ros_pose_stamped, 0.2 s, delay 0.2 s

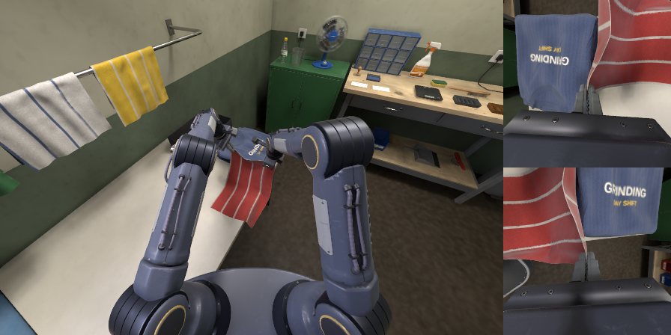R 607 -86 976, 39 3 -92, 84 -42 34, 2. L 701 97 977, 21 -33 -92, -84 43 -34, 2. Base. Head 0 49. Camera 53 0 1580, 66 0 -75, 0 -100 0
right_pose: {position: {x: 0.6067, y: -0.0863, z: 0.9761}, orientation: {x: 0.825, y: 0.529, z: 0.177, w: 0.094}}
right_gripper: {position: 0.0020}
left_pose: {position: {x: 0.7013, y: 0.0974, z: 0.9771}, orientation: {x: -0.496, y: 0.845, z: -0.201, w: 0.005}}
left_gripper: {position: 0.0020}
base: {forward: 0.0000, left: 0.0000, turn_left: 0.000}
head: {pan: -0.001, tilt: 0.851}

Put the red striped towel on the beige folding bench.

right_pose: {position: {x: 0.5980, y: -0.0833, z: 0.9763}, orientation: {x: 0.825, y: 0.529, z: 0.178, w: 0.095}}
right_gripper: {position: 0.0035}
left_pose: {position: {x: 0.6931, y: 0.1003, z: 0.9784}, orientation: {x: -0.495, y: 0.845, z: -0.203, w: 0.005}}
left_gripper: {position: 0.0035}
base: {forward: 0.0000, left: 0.0001, turn_left: 0.000}
head: {pan: 0.001, tilt: 0.851}
